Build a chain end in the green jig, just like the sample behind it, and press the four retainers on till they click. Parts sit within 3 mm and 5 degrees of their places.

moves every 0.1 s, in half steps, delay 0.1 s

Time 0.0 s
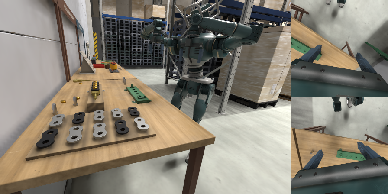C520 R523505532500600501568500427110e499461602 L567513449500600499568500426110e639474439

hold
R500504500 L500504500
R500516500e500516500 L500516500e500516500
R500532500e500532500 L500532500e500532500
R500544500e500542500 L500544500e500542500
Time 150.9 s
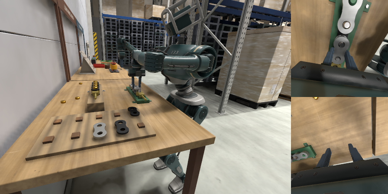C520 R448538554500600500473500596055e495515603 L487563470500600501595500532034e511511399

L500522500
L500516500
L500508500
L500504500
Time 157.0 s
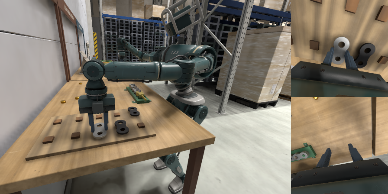C520 R448538554500600500473500596055e495515603 L462570350500600500594500534034e535515369

L505452536
L514458566
L519472588
L520482600503502499500
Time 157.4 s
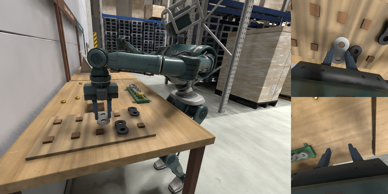C520 R448538554500600500473500596055e495515603 L464560360499600499594501534034e538511367

L521488607
L521488607
L521488607e497490503
L519488606
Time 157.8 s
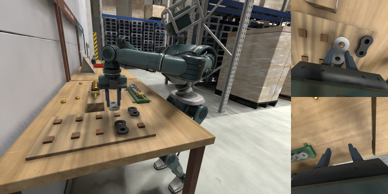C520 R448538554500600500473500596055e495515603 L469558383499600500594501533034e542511365

L519488606501500498500
L521488607
L521488607
L519488606
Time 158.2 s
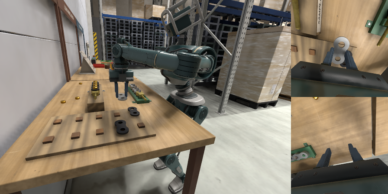C520 R448538554500600500473500596055e495516603 L474555406500600500594500533034e538509367

L520488604
L522488605
L522488605
L520488604501502498500
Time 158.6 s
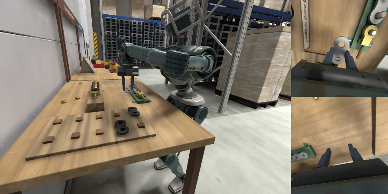C520 R448538554500600500473500596055e495516603 L479553430500600500594500533034e530508374

L520488604
L520488604
L520488604
L519490601500500500500
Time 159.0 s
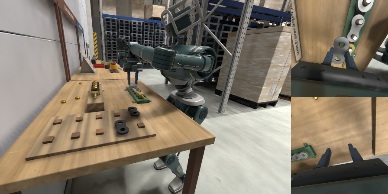C520 R448538554500600500473500596055e495516603 L484550456500600500595500532034e517505389

L518502590
L515518573
L508530544
L501530516
